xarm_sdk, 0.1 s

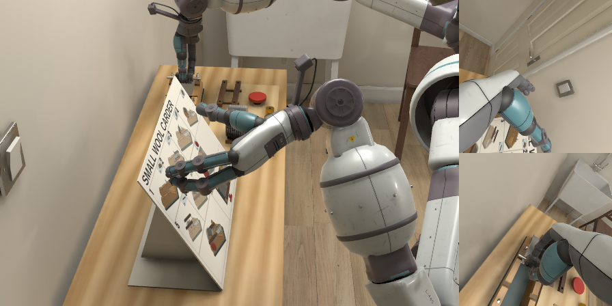R 902 51 109, -10 29 -95, 42 -86 -30, 30, tips 21 34 153, 29 84 154, 5 85 155. L 470 670 353, 98 13 -15, 18 -92 36, 119, tips 21 13 152, 30 -130 154, 6 -130 154. Base. Camera -31 1420 923, 41 -73 -55, -87 -50 0
right.set_servo_cartesian([902.1, 51.0, 109.1, -162.2, -2.2, 25.2])
right.set_gripper_position(213)
right.move_thumb(20.5, 33.9, 153.0)
right.move_index(29.4, 83.6, 154.4)
right.move_middle(5.3, 84.7, 154.7)
left.set_servo_cartesian([469.8, 670.4, 353.0, 113.3, -67.2, 76.1])
left.set_gripper_position(850)
left.move_thumb(21.3, 13.5, 151.9)
left.move_index(29.9, -129.6, 153.6)
left.move_middle(5.8, -130.1, 154.5)
base.move(0.0, 0.0, 0.0)

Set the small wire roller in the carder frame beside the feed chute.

right.set_servo_cartesian([902.0, 51.2, 94.0, -162.0, -1.8, 25.2])
right.set_gripper_position(109)
right.move_thumb(22.5, 50.3, 148.9)
right.move_index(29.2, 72.2, 151.5)
right.move_middle(5.8, 78.3, 152.4)
left.set_servo_cartesian([469.9, 670.7, 352.9, 113.2, -67.2, 76.2])
